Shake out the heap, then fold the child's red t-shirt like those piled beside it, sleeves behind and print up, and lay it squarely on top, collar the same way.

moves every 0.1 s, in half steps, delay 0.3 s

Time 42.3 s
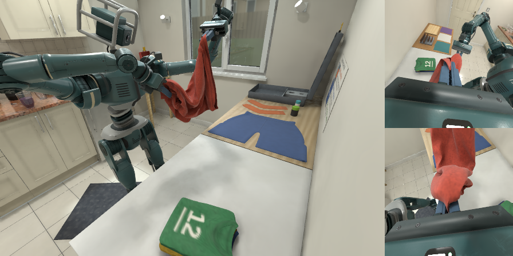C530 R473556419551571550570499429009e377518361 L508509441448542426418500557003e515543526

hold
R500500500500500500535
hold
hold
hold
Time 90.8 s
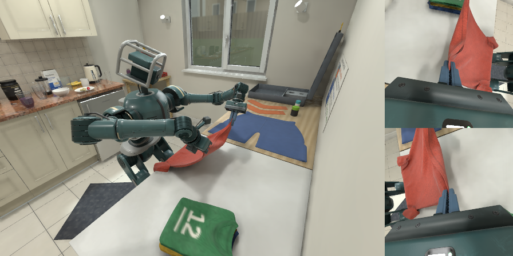C530 R510614396537581546577500436003e415564365 L548614452466574442413500550003e541608546

R511512493 L511514493
R503504497
hold
hold
L500500500
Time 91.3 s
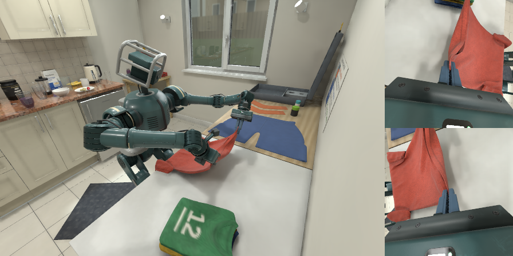C530 R516623392538581546577500436003e421569365 L555623448467574442413500550003e542611541

hold
R498498499
R497498501 L497500501
hold
R500500500
hold
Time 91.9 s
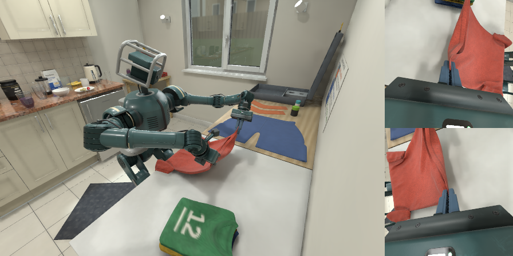C530 R516623392538581545577500436003e421569365 L555623448467574442413500549003e542611542

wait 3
R506508496496502501500 L507508498500498500500
R511516491491504503500 L514516494503494499500
R519524485486506504500 L523526488505490497500
R524530483484508505500 L526530485505488497500
R526536479484508505500 L528532484505486497500
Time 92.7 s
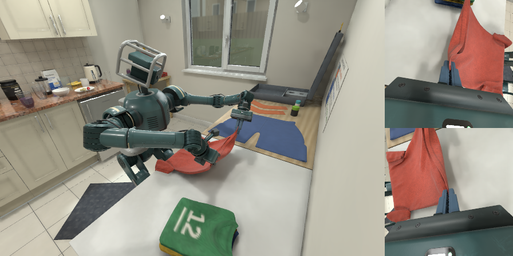C530 R516624392538581544576499436003e422569365 L555624448467574442413500549003e542611542

R526536479482508505500e534488519 L530534484505486497500
R524534478482510505500 L530534484505486497500
R526532479482510505500e534498517 L530534486507486498500
R526534479482510505500e534510513 L530534486508484496500
R526534479482508505500e536512513 L530532484506484496500
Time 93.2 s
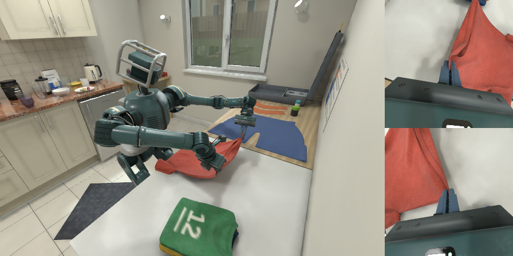C530 R522632387536588529572493431003e430567369 L562632444475578442408499539003e542613539

R526532479482508505500e535512515 L530532484505486497500
R526530479484508505500e536518513 L532532485505488497500
R526530479488506505500 L533530483503490497500
R528526478493504502500 L531526481
R530524478 L531524481
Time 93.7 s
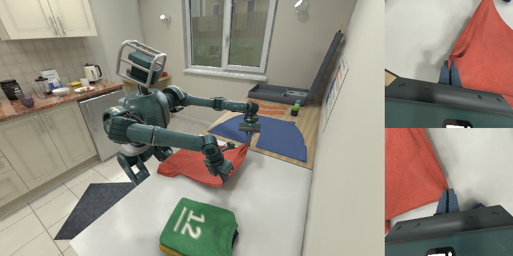C530 R530641381534594511567484427003e439569373 L570641440484582444404500527003e542614534

R533524477 L532522479
R533524477 L533522477
R533522477 L533522477
R531520476 L534522479
R530520478 L534522479
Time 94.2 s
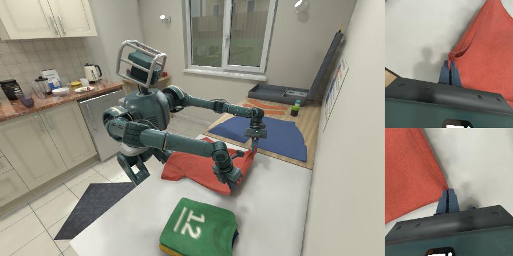C530 R537649375531595504565482426003e448576376 L579649435487583445403500523003e542615525

R524516483 L527516481
R517512487 L517512487
R511506493 L508506494
hold
L502500501
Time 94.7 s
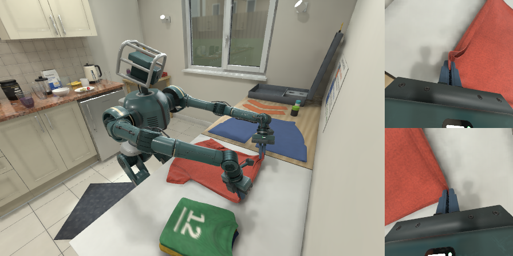C530 R545654369531595504565482426003e456586381 L588654429487583445403500523003e541613512

hold
hold
hold
hold
R499506497 L503506503
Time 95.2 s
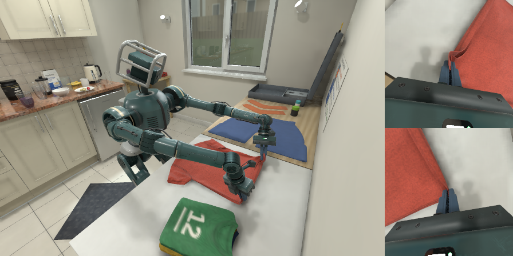C530 R547655368532595504565481426003e458588382 L589655429488583445403501523003e540613510

R499514496 L507514504
R502518494 L509516505
R504516495 L509514505
L505510504
hold
R498500499
hold
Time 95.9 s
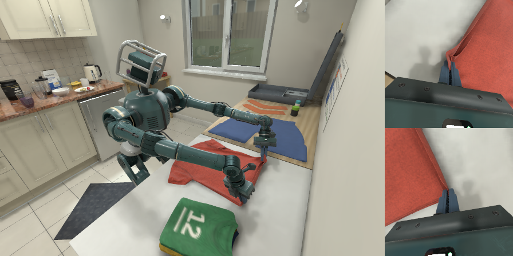C530 R547658367532595504565482426003e459591383 L590658430488583445403500523003e540613509

hold
hold
hold
R500500500500500500527 L500500500500500500527
hold
hold
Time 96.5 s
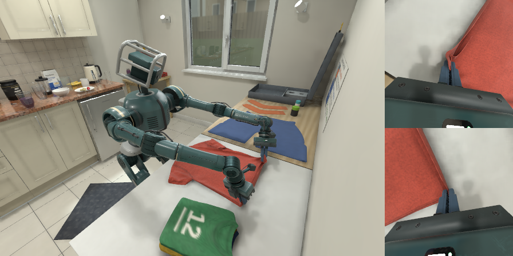C530 R547659367532595504565481426003e458591383 L590659430488583445403501523003e540614509

hold
hold
hold
hold
hold
